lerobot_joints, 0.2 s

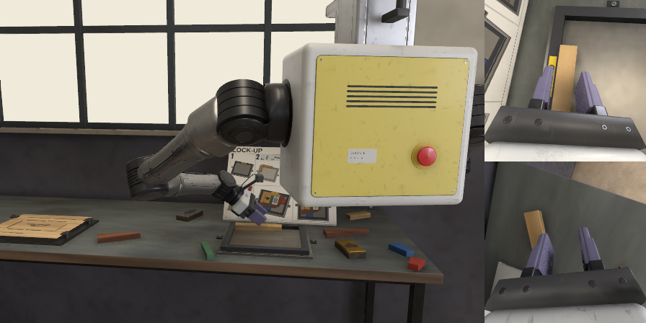R joints 66 34 -82 81 -137 99 121, 606 -291 933, 16 -52 -84, -96 -28 0, 38. L joints 52 41 -73 88 108 -50 96, 529 119 908, 0 -77 -64, -95 19 -23, 34. Torso joints 411. Base. Camera -685 307 1288, 98 -10 -15, -10 -100 1
{"right_j1.pos": 65.6, "right_j2.pos": 33.8, "right_j3.pos": -81.8, "right_j4.pos": 81.3, "right_j5.pos": -137.4, "right_j6.pos": 98.6, "right_j7.pos": 121.1, "right_grip.pos": 41, "left_j1.pos": 52.3, "left_j2.pos": 40.9, "left_j3.pos": -73.4, "left_j4.pos": 87.5, "left_j5.pos": 108.0, "left_j6.pos": -49.7, "left_j7.pos": 96.3, "left_grip.pos": 37, "t1.pos": 411.0, "forward.pos": 0.0, "left.pos": 0.0, "turn_left.pos": 0.0}

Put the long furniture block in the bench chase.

{"right_j1.pos": 67.5, "right_j2.pos": 32.3, "right_j3.pos": -78.5, "right_j4.pos": 73.7, "right_j5.pos": -132.4, "right_j6.pos": 94.7, "right_j7.pos": 113.8, "right_grip.pos": 41, "left_j1.pos": 53.7, "left_j2.pos": 45.0, "left_j3.pos": -72.4, "left_j4.pos": 92.4, "left_j5.pos": 108.8, "left_j6.pos": -51.6, "left_j7.pos": 99.2, "left_grip.pos": 75, "t1.pos": 410.9, "forward.pos": 0.0, "left.pos": -0.1, "turn_left.pos": 0.0}
